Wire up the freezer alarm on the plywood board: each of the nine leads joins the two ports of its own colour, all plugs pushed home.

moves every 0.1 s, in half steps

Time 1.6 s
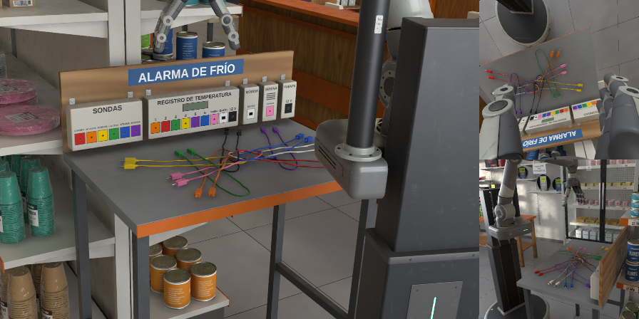C521 R473572634500600500402500480152t500408676i530590678m500590678r470590678e568488608

hold
Ri500503499r500503499
Ri500513494r500513494
Ri500520490r500520490
Ri500527483r500527483
Ri500521485r500521485
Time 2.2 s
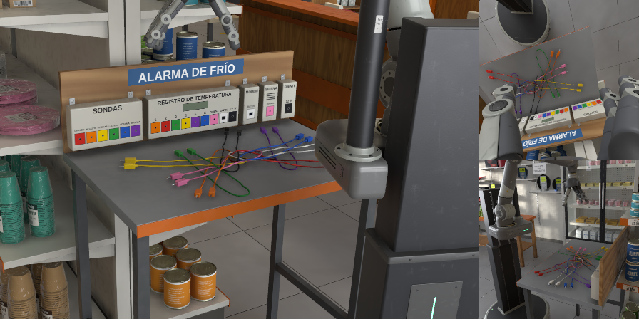C521 R473572634500600500402500480152t500407676i530615665m500590678r470615665e568488608

Ri500513489r500513489
Ri500507494r500507494
hold
hold
R500504500
R500516500e500518500
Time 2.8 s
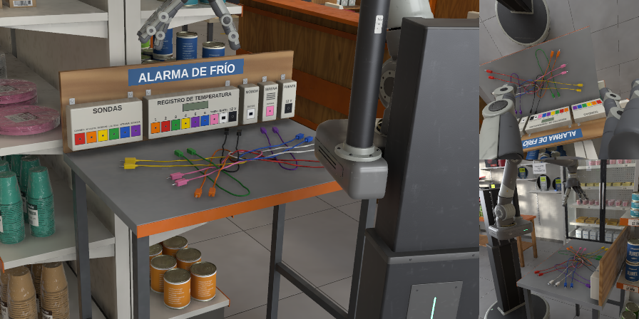C521 R473572634500600500402500480152t500407676i530625657m500590678r470625657e568488608

R500534500e500536500
R500546500e500542500
R500548500e500540500
R502546499e500540500
R502542499e500540500
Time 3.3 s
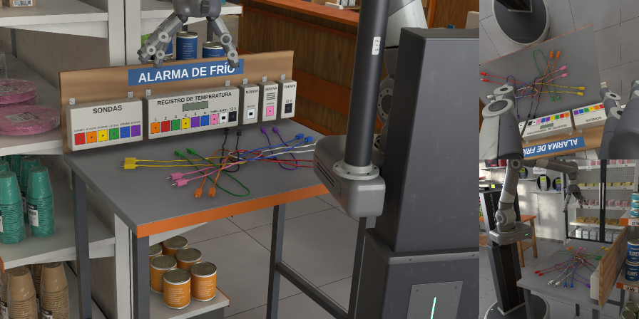C521 R473584634500600500402500480152t500407676i530625657m500590678r470625657e568499608

R500538500e500540500
R500538500e500540500
R501536502e502540499
R501526502e502538499
Re502522499
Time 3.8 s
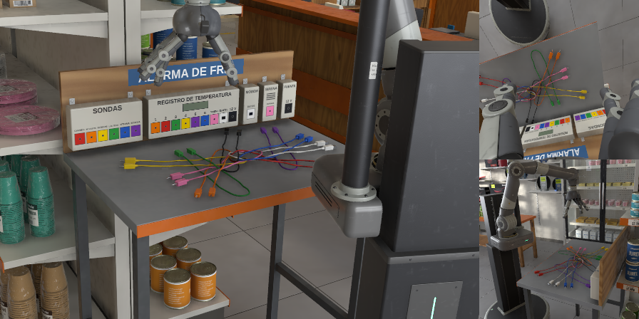C521 R473594634500600500402500480152t500407676i530625657m500590678r470625657e568510608

hold
hold
hold
hold
R505504501500504500500t500504500m500496500
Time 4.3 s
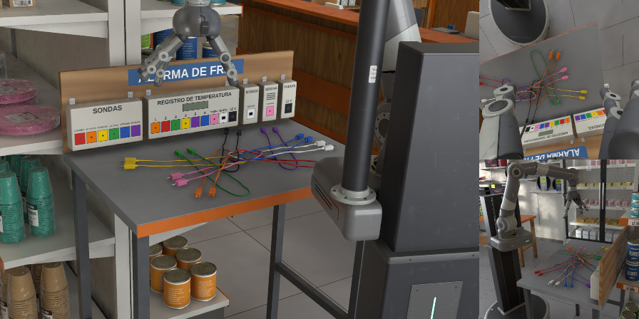C521 R473594634500600500402500480152t500407676i530625657m500590678r470625657e568511608

R513508506503508501500t500512500m500488500
R523514512505512501500m500489500
R533518516505518501500t500510499m500490499
R539522519505524501500t500508499m500490499
R542524524507526500500t500507500m500489500
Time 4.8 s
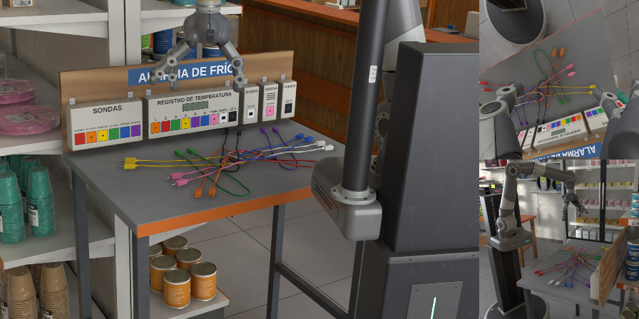C521 R480598638499600504400499495128t500422676i530625657m500573678r470625657e572509604

R542524524507524500500t500507500m500488500
R543524521507524500500t500507500m500488500
R544524523507526500500t500507500m500488500
R544524523508526498500t500508500m500488500
R542526524508526498500t500508499m500488500
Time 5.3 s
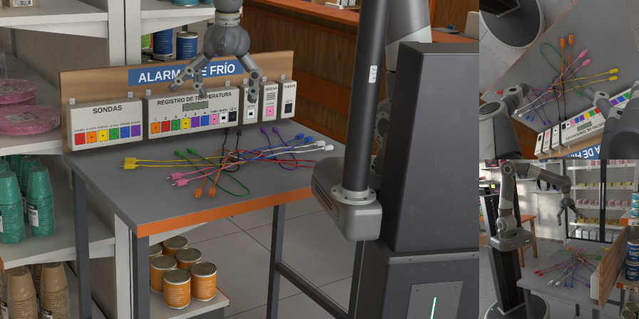C521 R492605644501599511402499520100t500432676i530625657m500555678r470625657e577507598

R541526522508524498500t500509500m500488495
R543524521508524498500t500509500m500488489
R544524523508526498500t500510500m500487483
R542526524508526498500t500510500m500489488
R541524522507524496500t500510499m500489493
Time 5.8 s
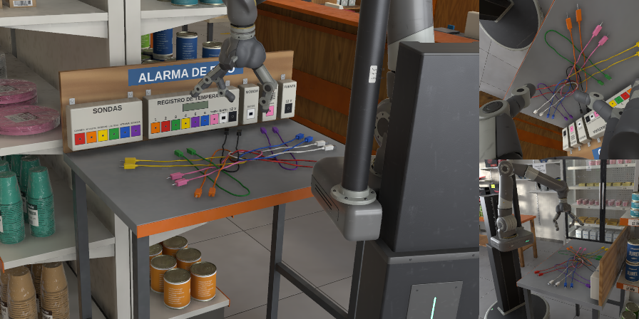C521 R504613651507598517410498543066t500445676i530625657m500534662r470625657e579506595

R543524521505524497500t500511492m500490498
R542524524507526496500t500512487m500494499
R544526523507526496500t500512484m500495500
R541526522507524496500t500512488m500496500
R543524521506526494500t500509494
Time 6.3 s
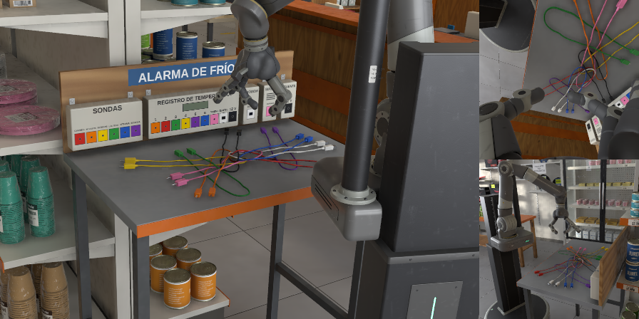C521 R516620658515597521423498564036t500464660i530625657m500524660r470625657e580506596

R543524521506526494500t500507498
R542526524506524494500t500505500
R542526524506524494500t500505501
R541524522506526494500t500503500i500499501m500498499r500499501
R543524521506526494500t500506498i500495504m500491496r500495504
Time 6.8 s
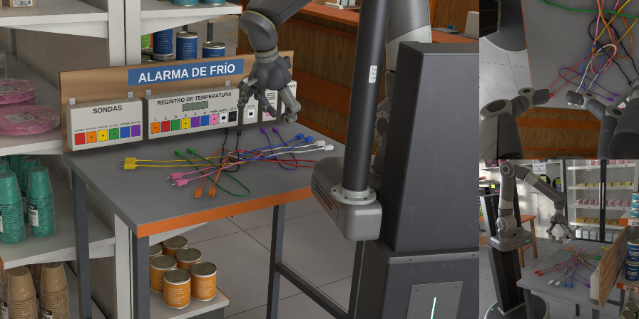C521 R528627664525595521442498581026t500473658i530625657m500522660r470625657e578507601

R544526523503524493500t500501499i500500501m500498499r500500501
R543526521503524493500t500505498i500497503m500494497r500497503
R542524524505526492500t500501501i500503498m500505502r500503498
R541524522505526492500
R541526522503526493500
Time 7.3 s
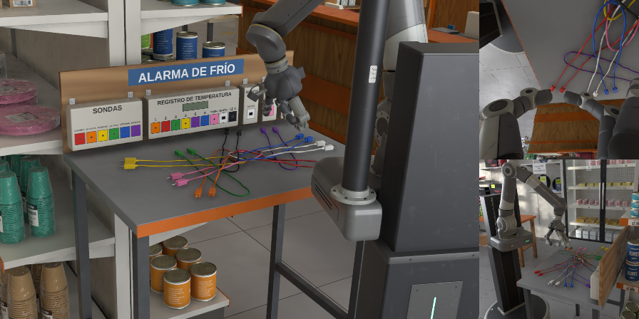C521 R541634670536592516464497593020t500476657i530624657m500519659r470624657e576509609

R542526524503524493500m500502501
R544524523503524493500
R543524521502526492500
R541524522502526492500
R542524524502524492500
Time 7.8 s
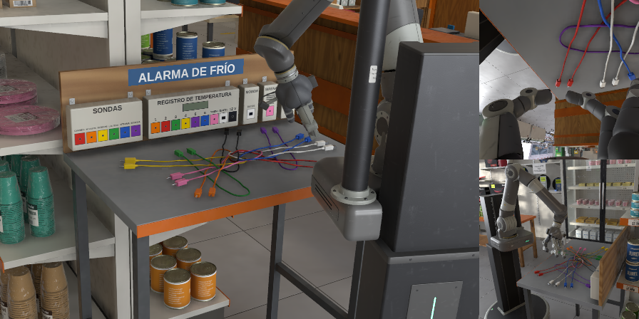C521 R553641677545589508488497599022t500476658i530625657m500521660r470625657e573513619

R540524520500522493500
R534520517501520495500
R523514514502514496500
R516508507501508497500
R508504502499504498500
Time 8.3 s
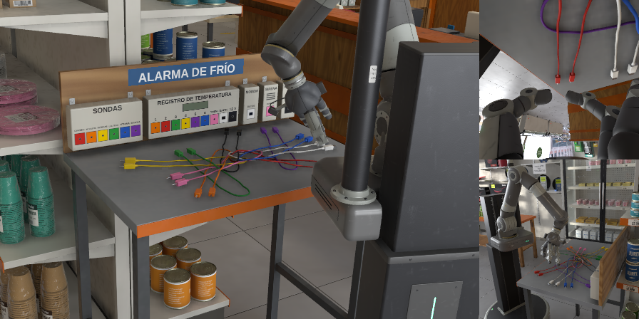C521 R561646681550587501504496600022t500476658i530625657m500521660r470625657e572517626

hold
hold
hold
R503512501
R509530499
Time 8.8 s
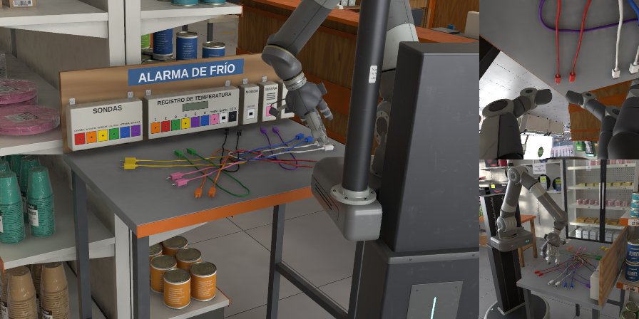C521 R561647681550587500505497600022t500476658i530625657m500521660r470625657e572517628

R516548500
R519560500
R516558500501502502500
R511548498e497518530
R506536499e498516524
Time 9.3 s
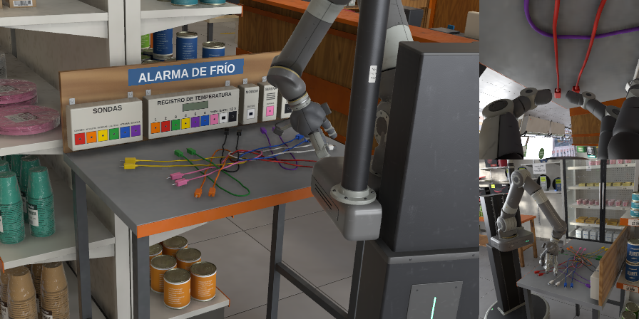C521 R566661681550587500506497600022t500476658i530625657m500521660r470625657e569523636

R502528499e496514516
R504520500e497508511
R509512499e500504507
R518508499e504500502
R522504498e507500500
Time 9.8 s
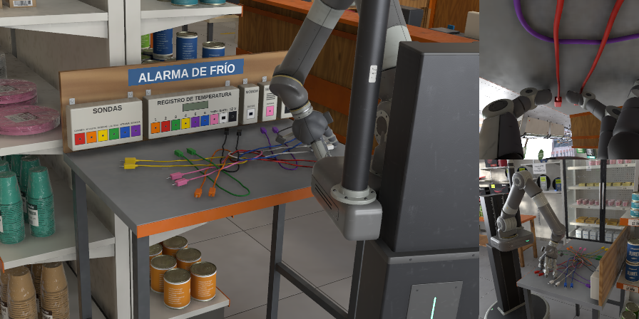C521 R568666681550587501505496600022t500476658i530627654m500521660r470625657e569524639

R524500497499500498500e510498501
R525500499i500496503e510498501
R523502500
R521502499i500497502
R515504498i500497503
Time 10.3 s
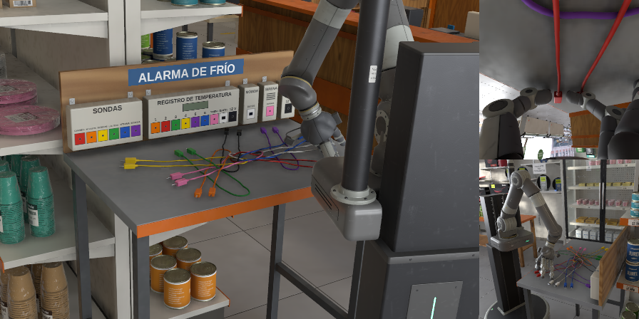C521 R574666681550587502505495600022t500476658i530626655m500521660r470625657e572523638

R511504498i500497503
R505506501
Ri500496504
R503506501t500500501m500501501
Ri500495505
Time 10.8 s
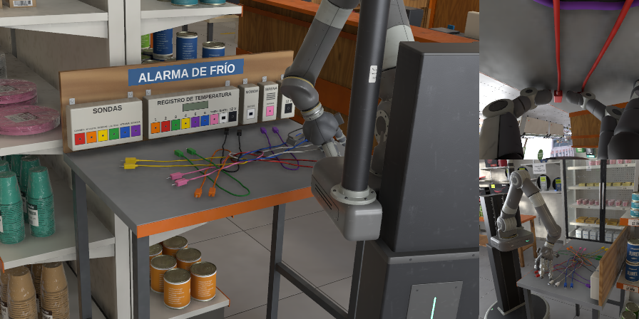C521 R575667681550587502505495600022t500476657i530627655m500521660r470625657e572523638

Ri500494505
Ri500495504
Rt500504501i500496503m500496501
Ri500498502m500495500
Rt500504501m500495500
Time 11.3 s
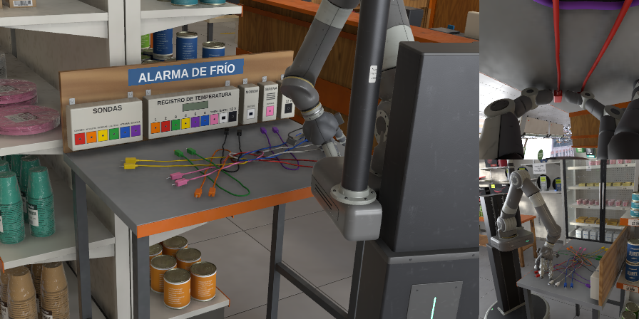C521 R575667681550587502505495600017t500478658i530627655m500519660r470625657e572523638

Rt500503500i500498502m500494499
Rt500503501m500495500
Rt500502499i500497503m500494497
Rt500510494i500493506m500482489r500497503
Rt500518488m500471478r500493506
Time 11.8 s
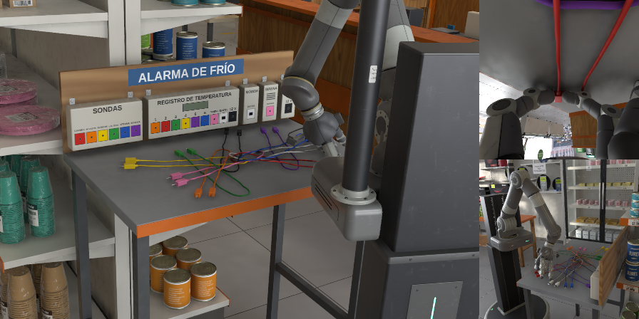C521 R575667681550587502505495600010t500481657i530627655m500514659r470624657e572523638

Rt500520487i500493506m500468476r500491507
Rt500521487i500493506m500467476r500492506
Rr500492506
Ri500493506r500492505
Rr500492505
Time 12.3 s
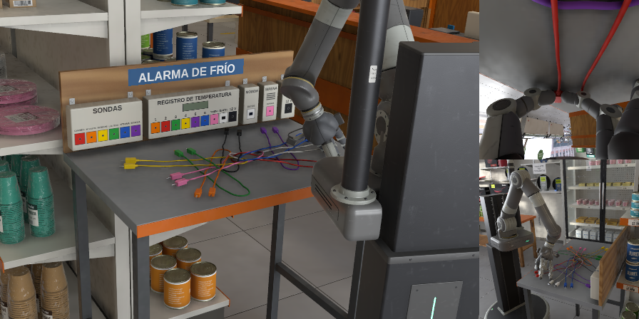C521 R575667681550587503505494600008t500482657i530626656m500513659r470611668e572523638

Ri500501500r500509493
Rr500518486
hold
Ri500498501
Ri500497502
